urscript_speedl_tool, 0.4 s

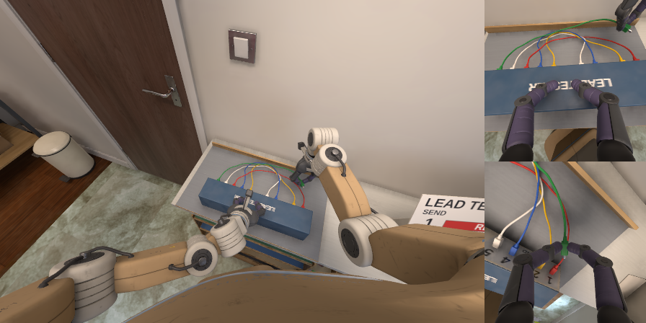R 225 643 375, 0 100 0, 97 0 23, 6, tips 0 -12 143, 0 10 143. L 32 629 285, 27 68 68, 93 0 -37, 20, tips 0 18 146, 0 -19 147. Base. Camera 738, 0 81 59, 100 0 0

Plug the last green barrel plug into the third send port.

speedl(in_tool([-0.061, -0.124, 0.020, 0.00, 0.02, 1.13]), a=5) # right
rq_move(255) # right
set_thumb([0.000, 0.000, 0.000]) # right
set_index([0.000, 0.000, 0.000]) # right
speedl(in_tool([0.000, -0.001, 0.000, 0.00, 0.00, 0.00]), a=5) # left
rq_move(207) # left
set_thumb([0.000, 0.000, 0.000]) # left
set_index([0.000, 0.003, 0.000]) # left
set_base([0.000, 0.000, 0.000])
